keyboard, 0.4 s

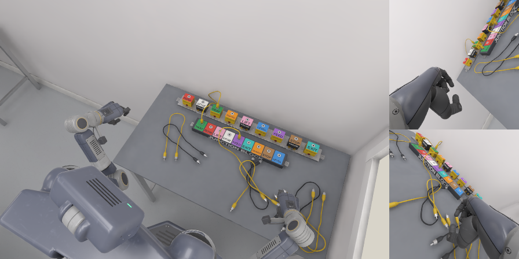R 312 1129 265, -2 100 10, 15 -9 98, 11, tips 17 29 106, 17 65 108, 6 43 74, -10 40 66, -22 39 60. L -357 1018 635, 7 93 36, -77 28 -57, 11, tips 18 -29 106, 17 -65 108, 7 -43 74, -10 -40 66, -22 -39 59. Base. Camera 1236, -3 87 49, 100 3 0

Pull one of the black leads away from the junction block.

R> a23 f52 w10 k4 q2 j6 L> d91 f13 s29 k1 e8 j2 x1
